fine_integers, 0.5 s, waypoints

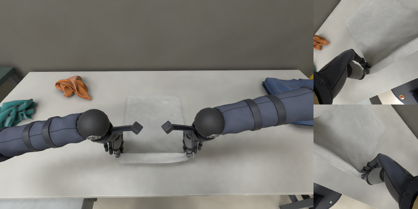R 364 -114 897, -37 0 -93, 93 1 -37, 0, tips 15 36 125, 23 52 126, 1 51 126, -12 47 122, -27 49 109. L 361 139 897, -36 0 -93, -93 -1 36, 0, tips 13 -39 124, 22 -50 126, 8 -51 126, -13 -47 121, -27 -49 110. Base. Head 0 48. Camera 129 0 1416, 67 0 -74, 0 -100 0
36380,-11396,89692,-20059,-20277,3849,27,1474,3596,12460,2252,5153,12606,125,5093,12572,-1218,4701,12178,-2706,4893,10869,36068,13901,89688,20307,-20069,-3796,0,1330,-3885,12418,2220,-5049,12576,814,-5119,12584,-1288,-4688,12123,-2735,-4851,10956,0,0,0,-4,8389

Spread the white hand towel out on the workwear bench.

35026,-11448,88808,-19777,-19985,4291,0,2079,7598,10275,1816,2658,11337,490,3911,11948,-1216,4730,12176,-2709,4938,10916,34717,13887,88795,20048,-19812,-4203,0,2040,-7685,10331,1832,-2742,11448,536,-3918,11920,-1284,-4713,12161,-2729,-4848,10956,0,0,0,-11,8388
